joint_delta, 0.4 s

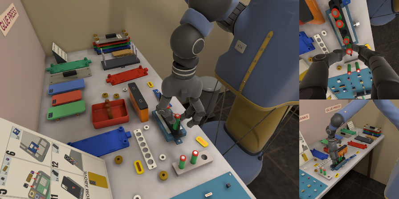R joints 130 1 -110 103 -62 35 37, 623 197 105, -1 0 -100, -92 40 0, 22, tips 0 -17 176, 15 15 179, -15 39 178. Torso joints 491. Camera 842 524 530, -26 -70 -66, -93 37 -2

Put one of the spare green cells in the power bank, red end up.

R488500497492501511493485t500508497i500487495m500500500
